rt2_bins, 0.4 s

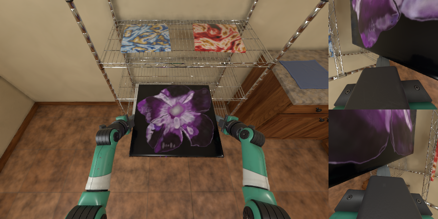R 623 -265 1081, 73 17 -67, 69 -19 70, 0. L 623 156 1082, 73 -17 -67, -69 -18 -70, 0. Base. Head 0 57. Camera 269 0 1704, 54 0 -84, 0 -100 0

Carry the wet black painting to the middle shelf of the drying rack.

0 128 128 98 128 128 128 255 128 128 98 128 128 128 255 128 128 128 128 128
